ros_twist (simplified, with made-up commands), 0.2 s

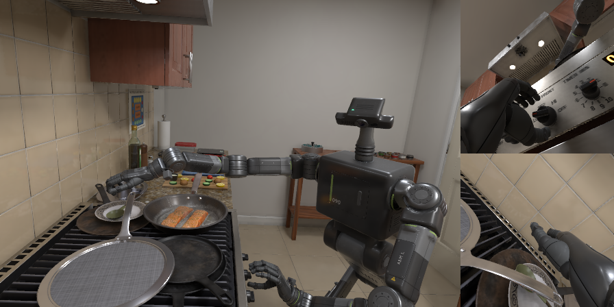R 783 -403 1029, 36 -20 -91, 88 -25 40, 0, tips 65 95 79, 23 81 105, 5 84 111, -13 79 106, -32 69 91. L 432 -95 801, 85 -53 0, -1 -3 -100, 54, tips 15 -12 124, 21 -81 125, 4 -81 125, -12 -82 122, -28 -84 109. Base. Camera 993 549 1417, -55 -81 -22, -83 55 6

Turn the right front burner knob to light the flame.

right_twist: {linear: {x: 0.000, y: 0.000, z: 0.000}, angular: {x: 0.00, y: 0.00, z: 0.00}}
right_gripper: {position: 0.000}
right_thumb: {thumb_x: 0.000, thumb_y: 0.000, thumb_z: 0.000}
right_index: {index_x: 0.000, index_y: 0.000, index_z: 0.000}
right_middle: {middle_x: 0.000, middle_y: 0.000, middle_z: 0.000}
right_ring: {ring_x: 0.000, ring_y: 0.000, ring_z: 0.000}
right_little: {little_x: 0.000, little_y: 0.000, little_z: 0.000}
left_twist: {linear: {x: 0.076, y: -0.045, z: 0.001}, angular: {x: 0.00, y: 0.00, z: 0.00}}
left_gripper: {position: 0.054}
left_thumb: {thumb_x: 0.000, thumb_y: 0.000, thumb_z: 0.000}
left_index: {index_x: 0.000, index_y: 0.000, index_z: 0.000}
left_middle: {middle_x: 0.000, middle_y: 0.000, middle_z: 0.000}
left_ring: {ring_x: 0.000, ring_y: 0.000, ring_z: 0.000}
left_little: {little_x: 0.000, little_y: 0.000, little_z: 0.000}
cmd_vel: {linear: {x: 0.000, y: 0.000}, angular: {z: 0.00}}
